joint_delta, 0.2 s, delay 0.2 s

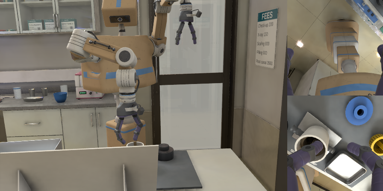R joints 103 36 -123 73 -69 17 -135, 461 -374 138, 0 0 -100, -12 -99 0, 37, tips 0 -27 146, 0 27 146. L joints 157 -14 -146 63 -56 87 -109, 391 96 494, 2 0 -100, 0 -100 0, 126, tips 0 75 146, 0 -74 147. Torso joints 608. Base. Camera 1151 -974 496, -70 69 -20, 71 70 -3

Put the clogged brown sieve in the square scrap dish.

R494502544627492449609500t500500500i500500500 L500499500499500500500500 B500500500
